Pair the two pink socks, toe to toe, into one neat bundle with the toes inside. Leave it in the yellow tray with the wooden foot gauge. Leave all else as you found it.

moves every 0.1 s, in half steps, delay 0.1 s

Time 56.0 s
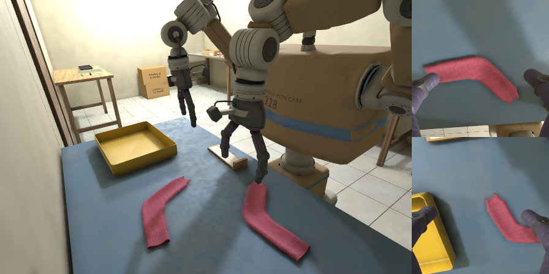C526 R482564414509600501528498404095t500442646i500554647e497488468 L512570353489599496451498587095t500558646i500446647e574489341

R490542483501536488500t500507500i500490500 L440534488494506519500t500493500i500512500
R492542483499536488500t500508500i500496500 L438534489494506519500t500493500i500512500
R492542483497536488500t500508500i500496500 L439534491494506519500t500492500i500512500
R490544483497538488500t500508500 L439536491494506519500t500492500i500511500
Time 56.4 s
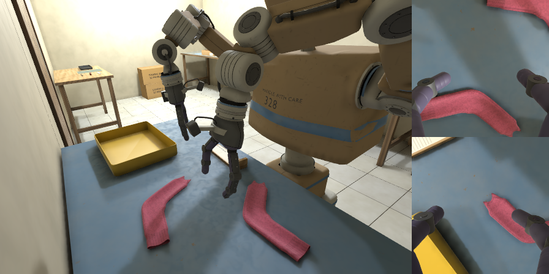C526 R480573410517598497502497400077t500451646i500545647e490497465 L499578350477597493455496589074t500550646i500459647e568495341

R488544483497538490500t500499500i500494500 L438534489494506519500t500492500i500505500
R490544483497536490500t500507500i500481498 L440534488494506519500t500492500i500505500
R492544485495536489500t500502500i500499500 L440536488494506519500t500489500
R492544485493538489500i500504500 L440536488494506521500t500498500i500506499
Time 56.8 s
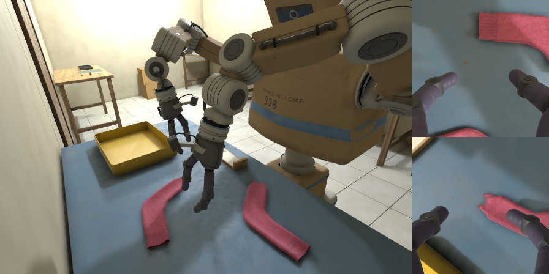C526 R478583406524597490475496403061t500456646i500534646e484506464 L485586348465593490460495591056t500540646i500467647e562502341

R492544485493538491500 L438536489496506519500t500490498i500517496
R492542485493536491500 L440534488496506519500t500497499i500504499
R492540485493534491500 L445532490496506519500t500488498i500511497
R495530489495526492500 L459524492496504515500t500500501i500491502
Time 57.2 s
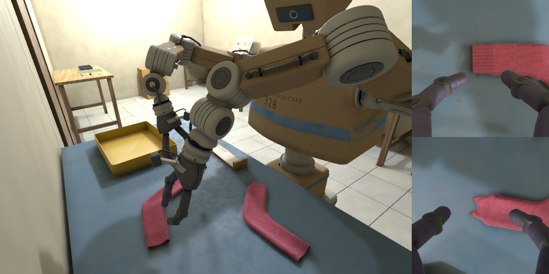C526 R475593402527594479449495414067t500457646i500541647e477517468 L472594345454588489464493593037t500531645i500477645e556511342

R497520492497518494500 L471516493497502510500
R500508496498510498500 L486508498499502506500
hold
hold
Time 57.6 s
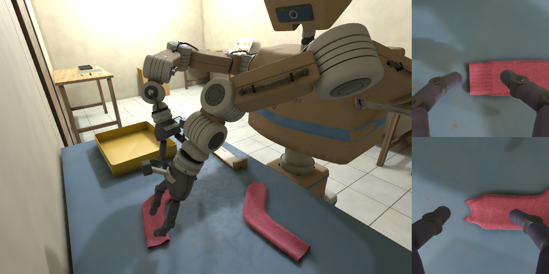C526 R474597400527593474439496421068t500457646i500542647e474523470 L466597344448585488467493594045t500531646i500470647e553517342

hold
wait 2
R504496502 L504494500
hold
R504496502
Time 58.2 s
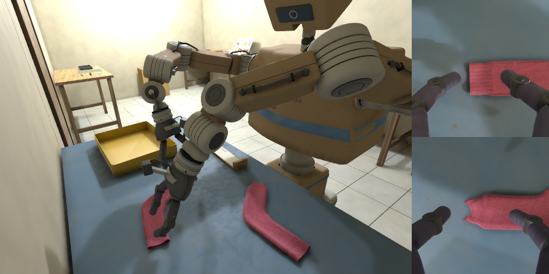C526 R474597400527593474439495421068t500457646i500542647e474523470 L466597344448585488467493594045t500531646i500469647e554516342

L504498502
hold
R504500502e503498494
R502512502e501504494 L502510500
R500524500e499514492 L502524500
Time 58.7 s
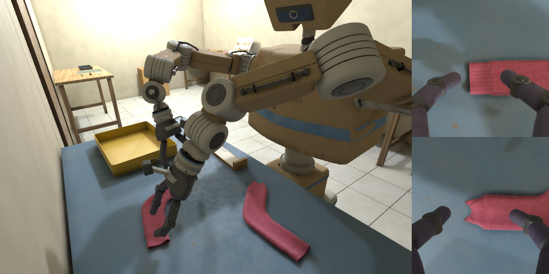C526 R475598400527593474439495421068t500457646i500542647e474522471 L466598344448585488467493594045t500531646i500469647e553517342

R500534500 L500532500
R500534500 L502532500e492532497
R502532502 L502530502e493534495
R502528502 L504526500e495534492
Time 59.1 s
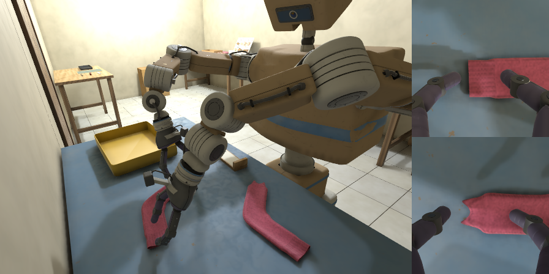C526 R474605400527593474439496421068t500457646i500542647e474527470 L466605344448585488467492594045t500531646i500469647e552522341

R504526502 L504524500
R504520502 L504522502
R502512502 L502512502
R502504502
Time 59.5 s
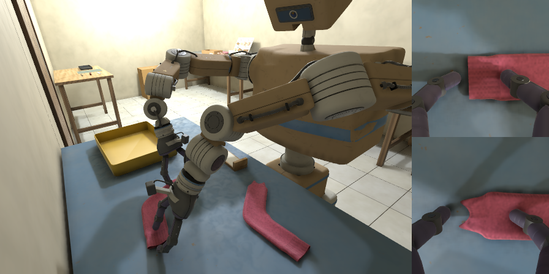C526 R474610400527593474439496421068t500457646i500542647e473529470 L466609343448585488467493594045t500531646i500469646e552526341

hold
hold
R500500498t500505500i500495500 L500496504t500495500i500504500
R498496496 L501492508
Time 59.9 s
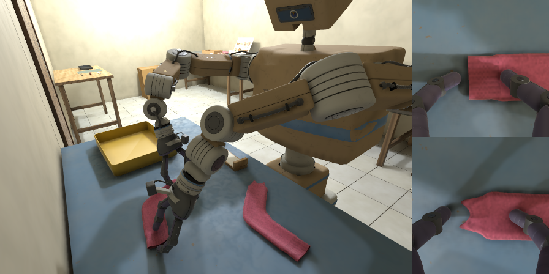C526 R474610400528593475439496420067t500457646i500541647e474529469 L466609344448585488467493594044t500531646i500470646e551526341

R495496492t500505500i500495500 L499492510t500495500
R495496492t500505500i500495500 L499494510t500495500i500504500
R497496494t500505500i500495500 L501496510t500495500i500504500
R497498494t500505500i500495500 L501498508t500495500i500504500
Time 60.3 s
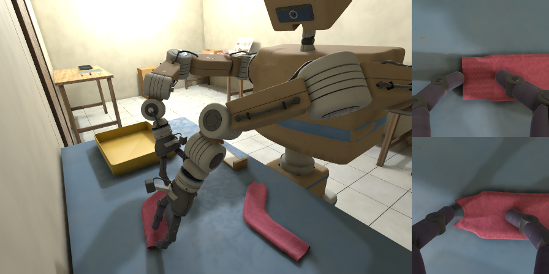C526 R473610399527593474439496421056t500463646i500536647e474529467 L465609345448585488467493594034t500525646i500474646e551526342

R497498494t500505500i500495500 L501498508t500495500i500504500
R497498494t500505500i500495500 L501498508t500495500i500504500
R497498494t500505500i500495500 L499498510t500495500i500504500
R497498492t500505500i500495500 L499498508t500495500i500504500
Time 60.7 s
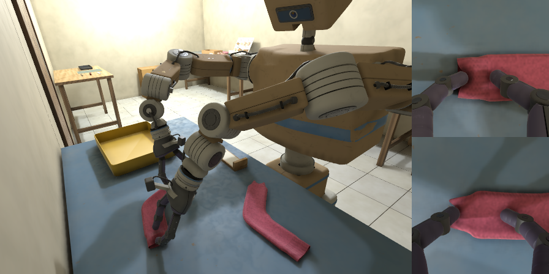C526 R472610397527593474439496421044t500469646i500530647e475529465 L464609347448585488467492594022t500518646i500479646e550526343

R497498492t500505500i500495500 L501496506t500495500i500504500
R495498494t500505500i500495500 Lt500495500i500504500
R497498494t500505500i500495500 L504496500t500495500i500504500
R497498494t500505500i500495500 Lt500495500i500504500
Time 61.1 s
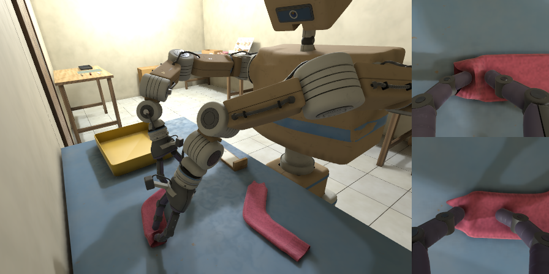C526 R470610395527593474439496421032t500475646i500524647e476530462 L464609348448585488467492594011t500511646i500484646e550526344

Rt500505500i500495500 Lt500495500i500504500
Rt500505500i500495500 Lt500495500i500504500
Rt500505500i500495500 Lt500495500i500499500
Rt500505500i500495500 Lt500495500
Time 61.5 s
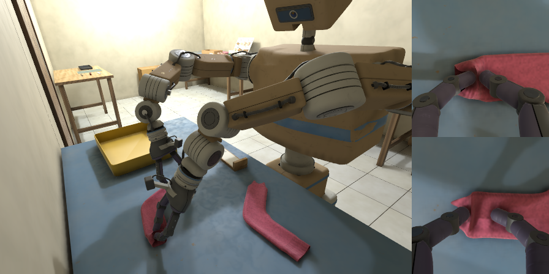C526 R470610395527593474439496421021t500481646i500518647e477530462 L464609348448585488467492594002t500506646i500487646e550526344

Rt500505500i500495500 Li500500501
Rt500505500i500494500 Lt500492496i500514495
Rt500505500i500494500 Lt500484490i500528487
Rt500505500i500494500 Lt500477485i500537478
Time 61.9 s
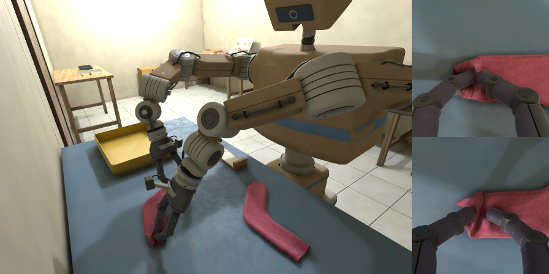C526 R470610395527593474439495421011t500486646i500513647e477530462 L464609348448585488467492594000t500503646i500487647e550526344

Rt500505500i500494500
Rt500505500i500494500
Rt500505500i500494500
Rt500506499i500493499
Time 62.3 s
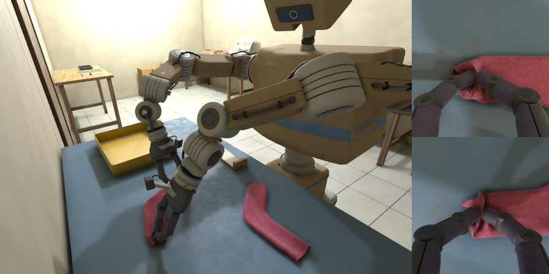C526 R470610395527593474439495421001t500491647i500508648e477530462 L464609348448585488467492594000t500503646i500487646e550526344

R504492500t500507499i500492499 L502492502
R504480498t500506497i500491496 L502478504
R504464496t500515493i500478489 L505462508
R501448494t500523487i500467480 L505448510
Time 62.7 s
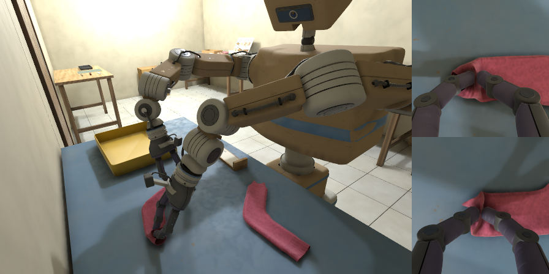C526 R470607394527593474439495421000t500491648i500508649e477529461 L464606348448585488467492594000t500503646i500487646e550525344

R501446494t500526485i500463476 L505446510
R502452496t500526485 L505454508
R504468498t500527485i500463475 L505470506
R504484500t500527484i500462474 L502482504
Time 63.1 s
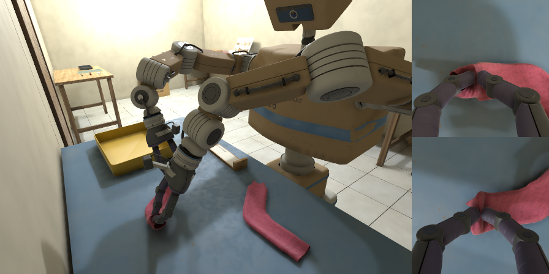C526 R469597393527593474439495421000t500492647i500507648e479523460 L464597350448584488467492594000t500503646i500487646e552519344

L502494502
R502498502t500528483i500461473
hold
hold
R514482500500498500500 L516482498500498500500
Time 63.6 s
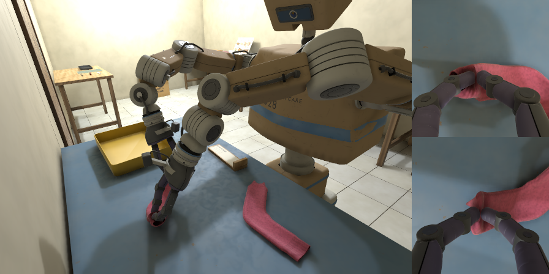C526 R469596392527593474439495421000t500492647i500508648e480522459 L464596350448585488467492594000t500503646i500487646e552518345

R528468495500494500500 L534470494502494498500
R553472488500490500500 L565472487504490496500
R574484482500486500500 L592484480503486494500
R584490479500484500500 L608490474503484492500
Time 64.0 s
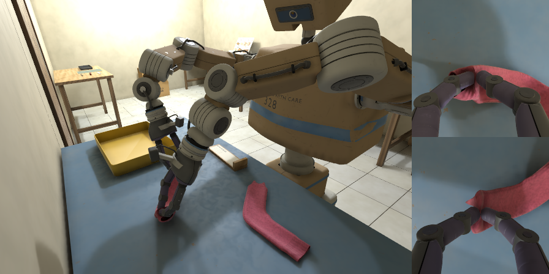C526 R475592391528593475443495418000t500492647i500507648e481519459 L471592349450585487463492592000t500503646i500487646e556513340

R588492476500482500500e516490480 L614490474503484490500
R586492479500482500500 L612490476505484489500
R588492478500482500500 L614490475505482491500
R588492476500484498500 L616492473505482491500
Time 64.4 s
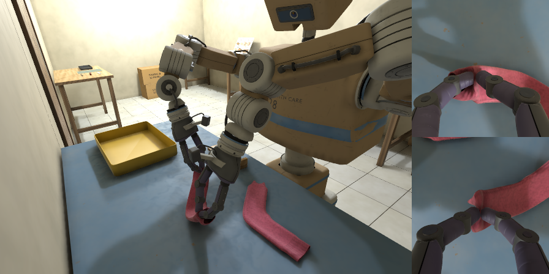C526 R492591386531593479453495412000t500492647i500507648e484517456 L494590343456588484452492588000t500503646i500487646e568507329

R586492479500484498500 L614492475505484489500e565482465
R586496481500484498500 L610496478505484489500e565482469
R583504485500484500500 L605504481505484491500i500535479
R570524494500490500500 L584524491503490494500
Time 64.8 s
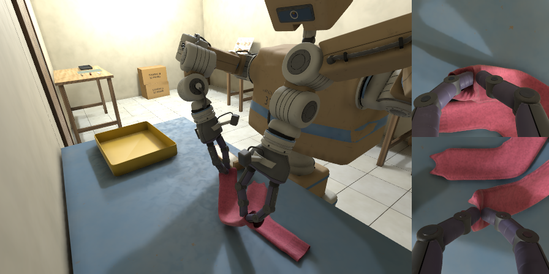C526 R511590381533593483464496407000t500492647i500507648e489517449 L518589338462591482442492581000t500503646i500488646e583503321

R557542504 L562542497501494494500
R541546512498498498500 L545548503
R536542514 L537542506
R534534512 L537536504
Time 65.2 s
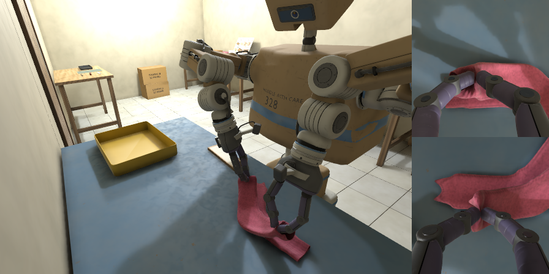C526 R524599381534593484469495405000t500492647i500507648e489524446 L533598336466592482437492578000t500503646i500487646e589508315

R534530512 L534530502
R529526511 L530524503
R525522511 L528522503
R517512508 L518512502
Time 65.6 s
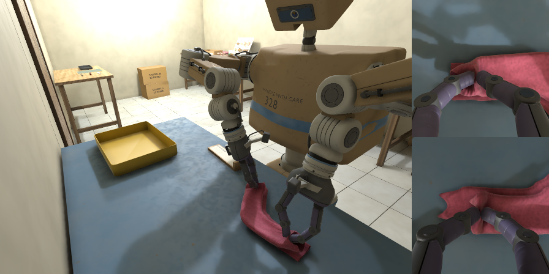C526 R530605383535593484469495405000t500492647i500507648e489528445 L539604336466592482437492578000t500503646i500487646e589511313

hold
hold
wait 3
R498498504 L498496504
hold
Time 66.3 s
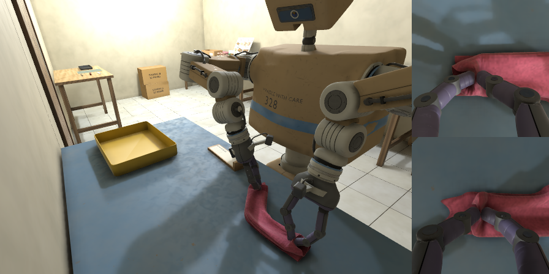C526 R532606383535592484469495405000t500492647i500507648e489529445 L541606336467593482437492578000t500503646i500487646e590512313

R498498504
L500498504
hold
Rt500527484i500462474 Lt500478486
R503498506t500514491i500476485 L504496500t500490492i500523487
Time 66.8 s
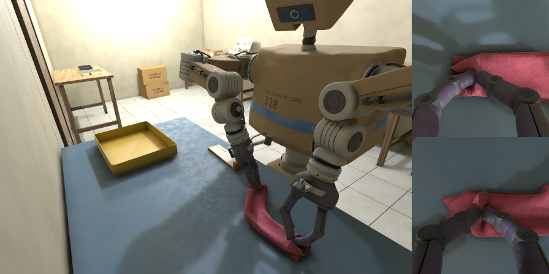C526 R532607383535592484469495405000t500492647i500507648e489530445 L541606337467593482437492577000t500503646i500487646e589512313

R503496510t500488499i500507497 L506494497t500513499i500499497
R503494512t500476500i500529499 L508494495t500526500i500481500
R503494512t500468500i500535499 L508496495t500526501i500476501
R503496512t500475500i500529501 L508496495t500522501
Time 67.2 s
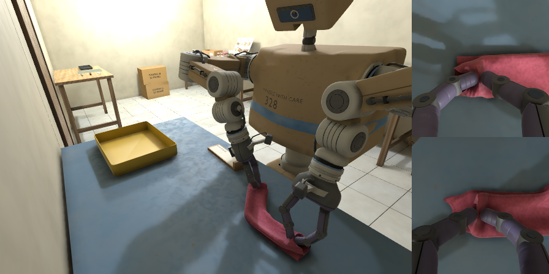C526 R532606385535592484469495405012t500483646i500512646e488529446 L542606336466593482437492578010t500513645i500487644e591512312

R503496512t500488499i500513499 L507494493t500510501i500490501
R505496511t500497500 L507494493i500497501
R505494510e500492502 L508494495
R503488510 L506488497t500499500
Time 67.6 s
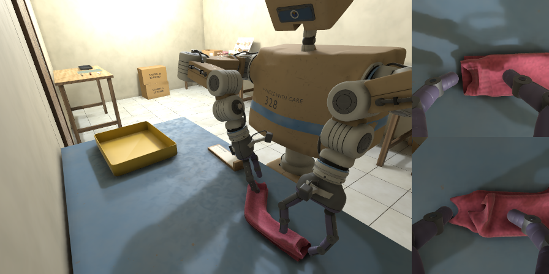C526 R533606386535592484469495405063t500459646i500539646e487529447 L543605334466593482437492578051t500534646i500466647e594513311

R501482508 L504482500500502500500
R501474510500494500500 L502472500504506496500
R503468510498488502500 L500466500507512491500
R505472511496482502500 L498472500511518487500
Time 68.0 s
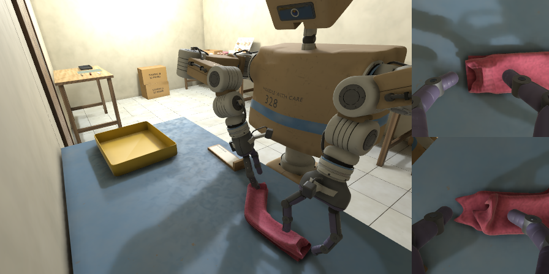C526 R533603388535592485471495405063t500460646i500540646e487527448 L544602333467593484439492579050t500534646i500466647e598511310

R505484513496480500500 L498482500512522485500
R503490512498482500500 L498488500511520487500
R501494508498488500500 L498492502509514491500
R503496506498494500500
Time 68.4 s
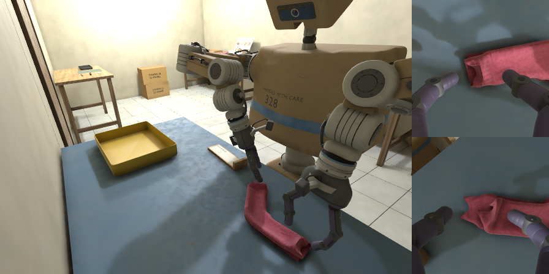C526 R534599390536592487483493402063t500460646i500540646e487524448 L544598333475597495449491586050t500533646i500466647e603511309

L500496504502502498500
hold
R500498502
R500502502 L502500502t500499500i500502500
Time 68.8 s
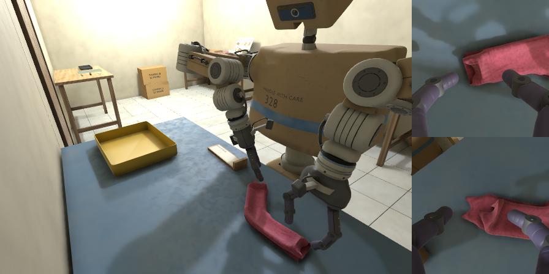C526 R534599390536592487486492401063t500460646i500540646e487523449 L544598333477597499452490587050t500533646i500466647e603511309

R500514504 L504514502t500495499i500507499
R500528504 L506528503t500499500i500501500e492510501
R500536502 L504534504t500499500i500501500e490516499
R500534502 L502532502
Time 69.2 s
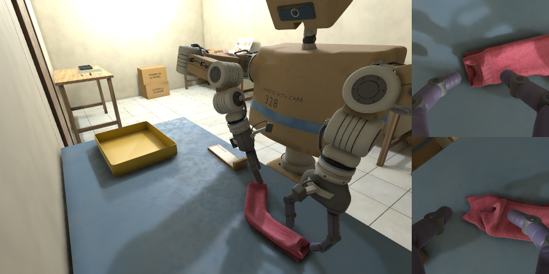C526 R534602390536592487486492401063t500460646i500540646e486526448 L544602333477597499452490587044t500531646i500470647e603512309

R502530502e501516494 L500530502
R502528504e501512494 L500528504e487526493
R500516504 L500516504e491524495
L502504502e498512498
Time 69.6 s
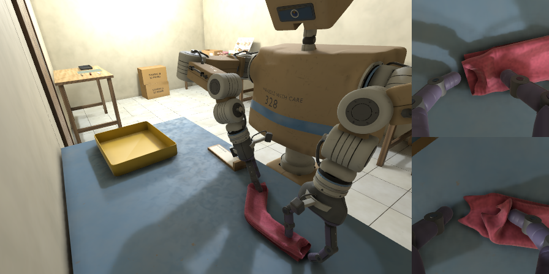C526 R534609390536592488486492401063t500460646i500540646e486530447 L544609333477597498452490587045t500531646i500470646e600518307

hold
Li500499500
Rt500505500i500495500 Lt500495500i500504500
R500500500 L499496506
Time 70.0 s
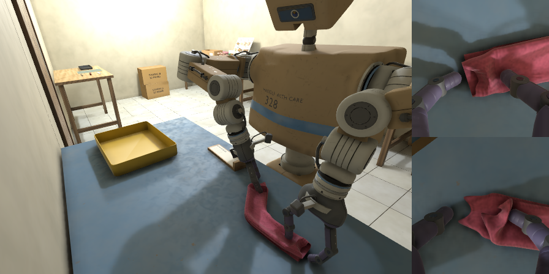C526 R534609390536592488486493401063t500460646i500540646e487530447 L544609333477597498452490587044t500531646i500470646e600518307

R500496496 L499494508500502500500t500495500
R497494492t500505500i500495500 L497494508t500495500i500504500
R499496492t500505500i500495500 L499494508t500495500i500504500
R499496494t500505500 L499496508t500495500i500504500
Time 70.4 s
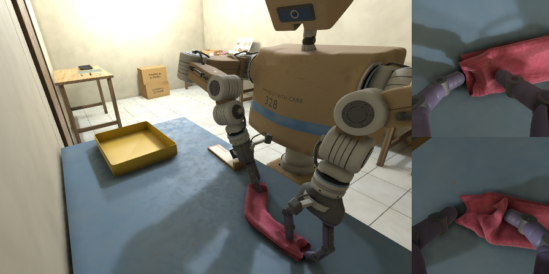C526 R533609389536592488486492401052t500465646i500534646e487529446 L544609334477597498453491588033t500524646i500475646e599517308

R500498496t500505500i500496500 L497496508t500495500i500504500
R500498496t500505500i500496500 L497498510t500495500i500504500
R501498494t500505500i500496500 L497498510t500495500i500504500
R499498494t500505500i500496500 L497498508t500495500i500504500
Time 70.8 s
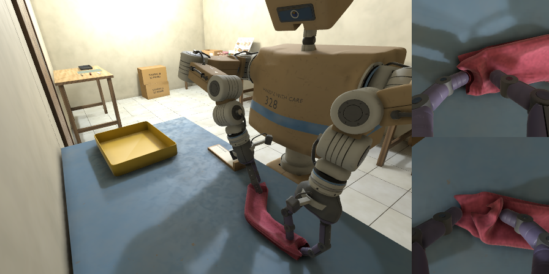C526 R533609387536592487486492401041t500472646i500529646e488530446 L543609335477597498452490587022t500518646i500479646e598517308

R499498494t500505500i500496500 L499496508t500495500i500504500
R500498496t500505500i500496500 L499496508t500495500i500504500
R500498496t500505500i500496500 L497498508t500495500i500504500
R499498494t500505500i500496500 Lt500495500i500504500
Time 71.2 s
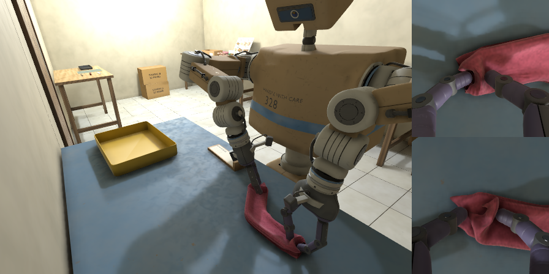C526 R533609385536592487486492401031t500478646i500525646e489530444 L543609336477597498453490588012t500512646i500483646e597517309

R499498494t500505500i500496500 Lt500495500i500504500
Rt500505500i500496500 Lt500495500i500499500
Rt500505500i500502500 Lt500495500
Rt500505500 Lt500494500
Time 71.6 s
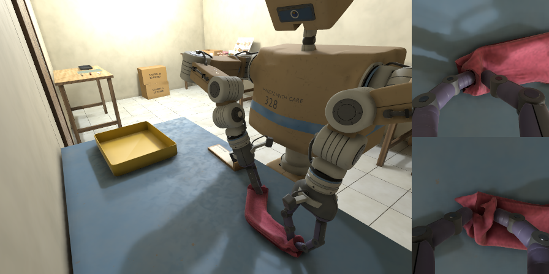C526 R533609384536592487486492401020t500484646i500521646e490530443 L542609337477597498453490588005t500507646i500485647e596517309

Rt500505500 Lt500494500
Rt500505500 Lt500491495i500514495
Rt500505500 Lt500483489i500528487
Rt500505500 Lt500478484i500538479
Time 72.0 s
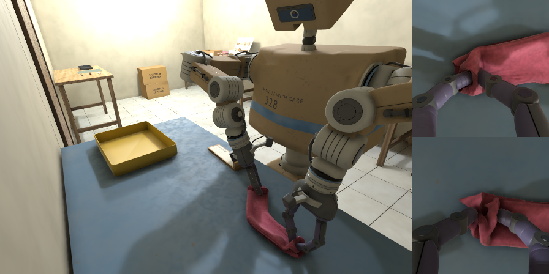C526 R533609384536592487486492401018t500490646i500524646e490530444 L542609337477597498453490588002t500503646i500484646e596517309

Rt500505500 Li500536480
Rt500505500
Rt500505500
Rt500501500
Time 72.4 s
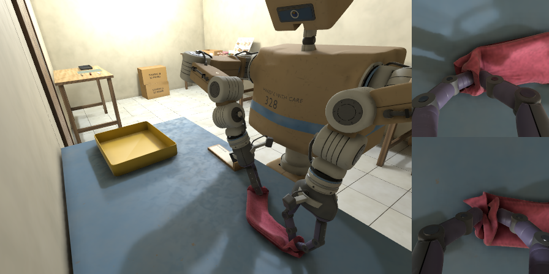C526 R533609384536592487486492401012t500496646i500524646e490530443 L542609337477597498453490587000t500503645i500486646e596517309

Rt500509495i500485496
Rt500517490i500471489
Rt500521486i500465483
Rt500520487
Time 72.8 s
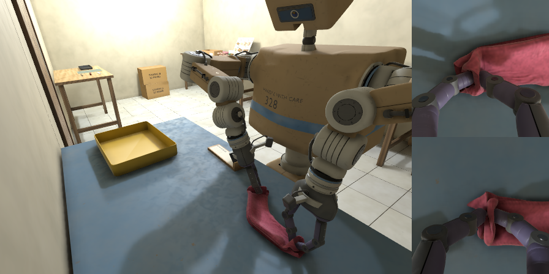C526 R533609384536592487486492401002t500500644i500518645e490530444 L542609337477597498453490588000t500503645i500486646e596517309

hold
R502494502 L502494504
R502484500 L501482506
R502468498 L501468508
R502452496i500469485 L499452510
R503444494 L499444512
